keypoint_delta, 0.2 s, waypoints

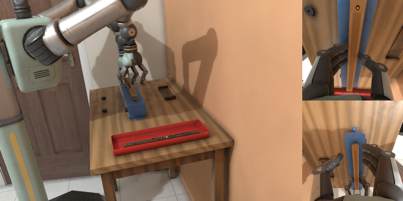R -111 384 1179, 0 100 1, -97 0 -23, 48, tips 0 -33 145, 23 32 147, 0 32 147, -23 32 147. L -163 443 1367, 0 100 -1, 98 0 22, 21, tips 0 21 145, 23 -18 146, 0 -18 146, -23 -18 146. Base. Camera 554, -4 38 92, 100 9 0

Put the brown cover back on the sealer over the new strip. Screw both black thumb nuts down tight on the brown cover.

R500500500504500501496500499t500500500i500500500m500500500r500500500 L500506500486499496515500503t500489497i500506498m500506498r500506498 B500500500
